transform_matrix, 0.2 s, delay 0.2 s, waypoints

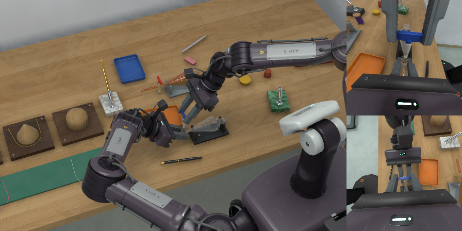R 561 25 131, 8 57 -82, 99 -13 0, 34. L 562 27 41, -11 -80 -59, -99 13 1, 17. Camera -436 628 1467, 57 -32 -75, -49 -87 0
right matrix: 0.110 0.991 0.077 0.561 0.812 -0.134 0.569 0.025 0.574 0.000 -0.819 0.131; gripper: 0.034
left matrix: -0.074 -0.991 -0.110 0.562 -0.586 0.132 -0.800 0.027 0.807 0.005 -0.590 0.041; gripper: 0.017

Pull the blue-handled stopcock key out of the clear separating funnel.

right matrix: 0.119 0.990 0.077 0.561 0.816 -0.141 0.561 0.024 0.566 -0.004 -0.824 0.138; gripper: 0.024
left matrix: -0.072 -0.992 -0.099 0.562 -0.583 0.123 -0.803 0.026 0.809 0.000 -0.588 0.041; gripper: 0.000
